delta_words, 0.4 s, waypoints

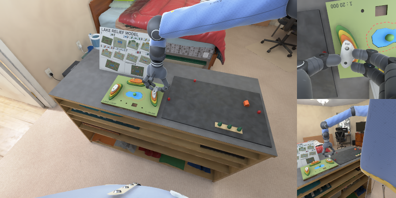R 42 612 565, 0 100 0, -89 1 46, 19, tips 0 -22 159, 15 20 160, -15 20 160. Base. Camera 717, 0 78 62, 100 0 0

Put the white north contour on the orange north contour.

R left 44 away 48 cw 26 close 15t500505498i500495498m500495498 B500500500
